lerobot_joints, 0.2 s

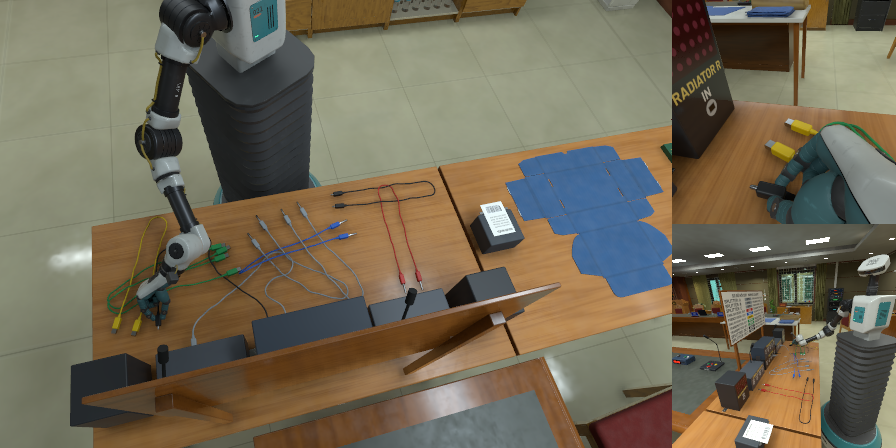R joints 0 35 63 -18 -61 148, 351 -667 20, 50 -36 -79, -58 -81 0, 1, tips 16 35 124, 16 58 125, 7 44 64, -10 41 57, -21 41 52. Torso joints 433. Base. Camera 845 -591 1231, -27 37 -89, 70 71 8
{"j1.pos": -0.2, "j2.pos": 34.9, "j3.pos": 63.3, "j4.pos": -18.5, "j5.pos": -61.4, "j6.pos": 148.4, "grip.pos": 1, "thumb_x.pos": 15.6, "thumb_y.pos": 35.1, "thumb_z.pos": 124.0, "index_x.pos": 15.8, "index_y.pos": 58.5, "index_z.pos": 125.2, "middle_x.pos": 6.9, "middle_y.pos": 43.7, "middle_z.pos": 63.6, "ring_x.pos": -9.8, "ring_y.pos": 41.1, "ring_z.pos": 57.1, "little_x.pos": -21.3, "little_y.pos": 40.6, "little_z.pos": 51.8, "t1.pos": 433.4, "forward.pos": 0.0, "left.pos": 0.0, "turn_left.pos": 0.0}

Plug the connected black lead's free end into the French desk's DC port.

{"j1.pos": -8.1, "j2.pos": 37.2, "j3.pos": 73.7, "j4.pos": -15.6, "j5.pos": -66.2, "j6.pos": 150.8, "grip.pos": 0, "thumb_x.pos": 17.1, "thumb_y.pos": 51.3, "thumb_z.pos": 117.9, "index_x.pos": 18.5, "index_y.pos": 42.6, "index_z.pos": 119.1, "middle_x.pos": 6.8, "middle_y.pos": 44.2, "middle_z.pos": 62.9, "ring_x.pos": -9.9, "ring_y.pos": 41.2, "ring_z.pos": 56.9, "little_x.pos": -21.2, "little_y.pos": 41.5, "little_z.pos": 51.1, "t1.pos": 433.5, "forward.pos": 0.0, "left.pos": 0.0, "turn_left.pos": 0.0}
